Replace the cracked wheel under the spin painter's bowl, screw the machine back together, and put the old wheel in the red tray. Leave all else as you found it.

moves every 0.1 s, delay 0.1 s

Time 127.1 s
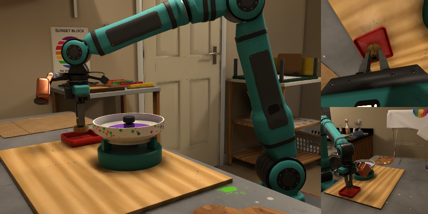C510 R434559516500600500542500409023

R501517500
R500521500
R501520500
R501516500
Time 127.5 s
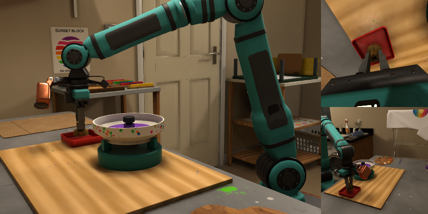C510 R433564516500600500542500409023

R501510500
hold
hold
hold
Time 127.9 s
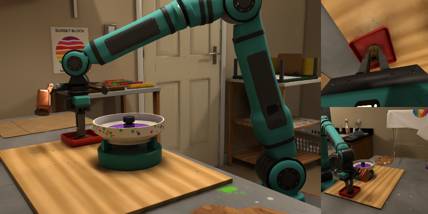C510 R433568516500600500542500409023

R501498500
hold
hold
hold
R501499500500500500519
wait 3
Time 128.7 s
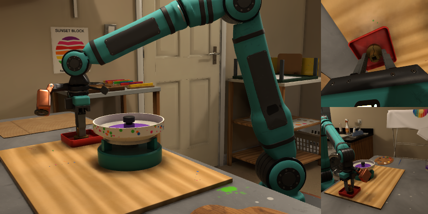C510 R433568516500600500542500409042

R501498501
R502490501
R502480501500500500540
R502461500500500500540
R501443500500500500540
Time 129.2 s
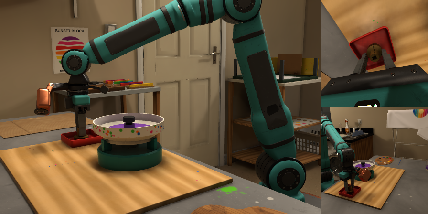C510 R433565516500600500542500409057

R504430500500500500540
R508424501500500500524
R519428502
R530436502
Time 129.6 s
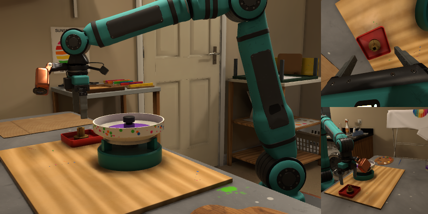C510 R434546516500600500542500409110

R536452502
R534467502
R525481502
hold
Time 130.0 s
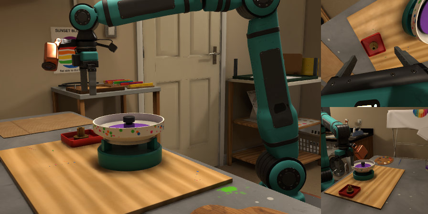C510 R444531517500600500543500409110

hold
hold
hold
hold
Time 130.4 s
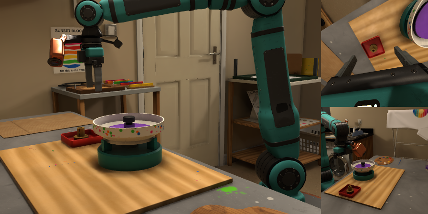C510 R446531517500600500542500409110

hold
hold
hold
hold
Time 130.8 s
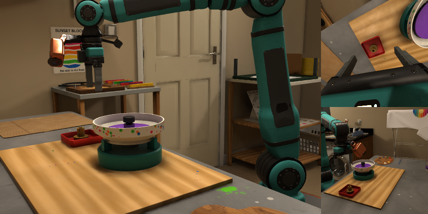C510 R446530517500600500542500409110

hold
hold
hold
hold
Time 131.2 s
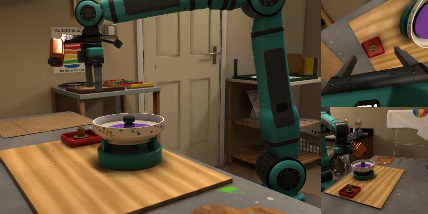C510 R446530517500600500542500409110

done
